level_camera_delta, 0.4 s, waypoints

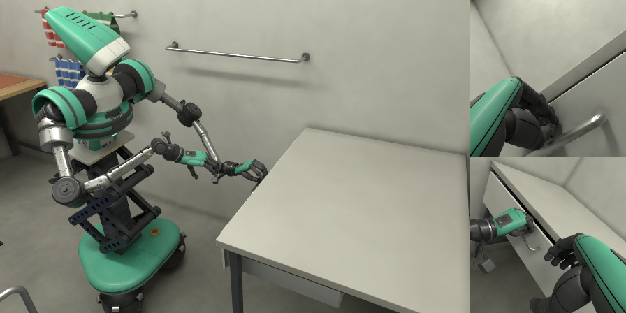R -141 737 1159, 25 95 17, 96 -27 11, 60, tips 15 10 125, 21 84 126, 4 84 125, -12 85 121, -28 86 109. L 93 836 1247, 79 43 -42, -38 90 21, 0, tips 12 -38 123, 22 -45 123, 4 -47 122, -12 -50 121, -27 -53 109. Base. Camera 976, -2 50 87, 100 4 0

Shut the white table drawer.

R502502499500500500501t500499500i500500500m500500500r500500500l500500500 L514502492500500500500t500497499i502492503m499496502r500499500l500500500 B500500500
